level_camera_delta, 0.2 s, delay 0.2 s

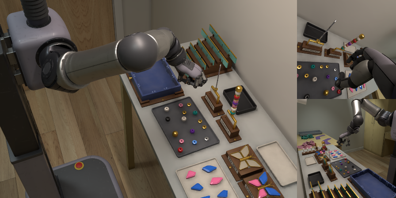R 139 897 865, 0 100 0, 94 0 -33, 17, tips 14 18 91, 14 61 92, 5 36 62, -9 33 55. Base. Camera 1088, 0 75 67, 100 0 0

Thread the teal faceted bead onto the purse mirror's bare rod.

R512548511500519500498t500501500i500498500m500500501r500500500 B500500500
